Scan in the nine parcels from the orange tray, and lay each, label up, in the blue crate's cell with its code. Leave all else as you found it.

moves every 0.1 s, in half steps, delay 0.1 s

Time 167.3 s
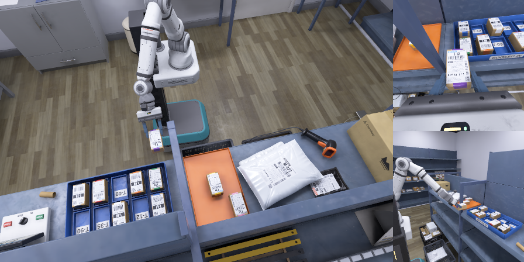C562 R448743373518569430403501476057e458643483

R488504392496502501500
R492504388
R494504388
R492504388
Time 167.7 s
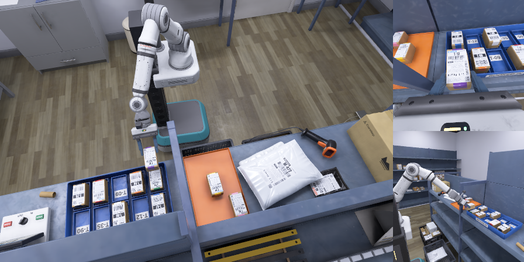C562 R444745350517567428403500478057e455653468

R492504388
R492504388
R494506388
R494504390498500498500
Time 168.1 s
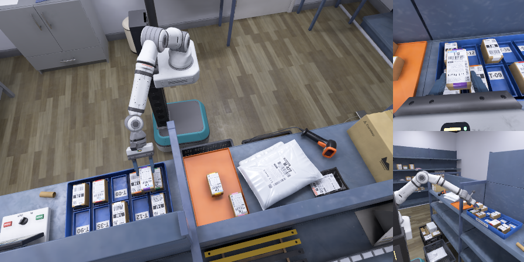C562 R442747327517567428403500478057e452669452

R493504394
R492502412
R493502432
R496498462
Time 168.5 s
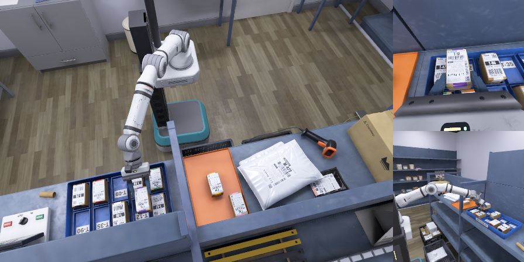C562 R440749305517567428403501477057e450694438

hold
hold
hold
hold
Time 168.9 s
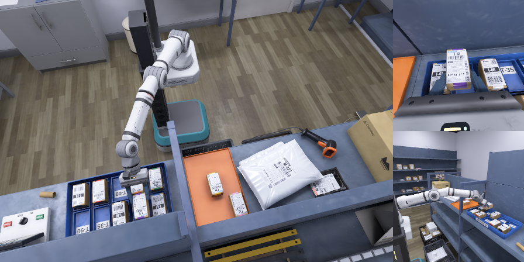C562 R439748300517566427403500478057e450704434

hold
B498500500
B492500500
B486500500
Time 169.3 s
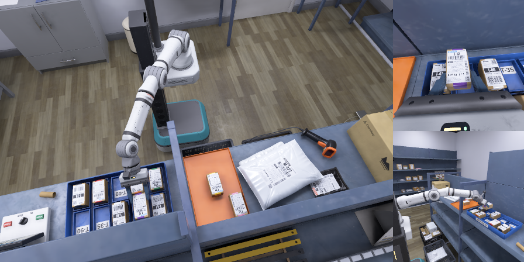C562 R439749300517566427403500478057e449704434

B486500500
B492500500
hold
hold
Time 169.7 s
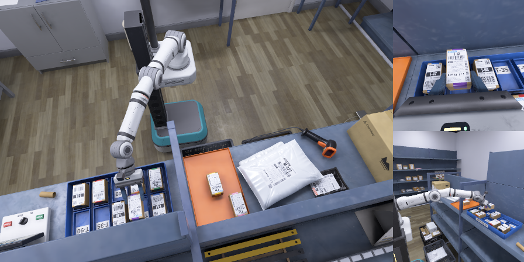C562 R433749300517566427403501478057e445704433

hold
hold
hold
hold
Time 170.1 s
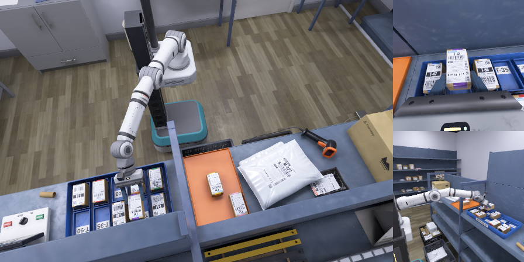C562 R434749300517566427403501478057e445704433

hold
R500518500
R500538500
R500556500
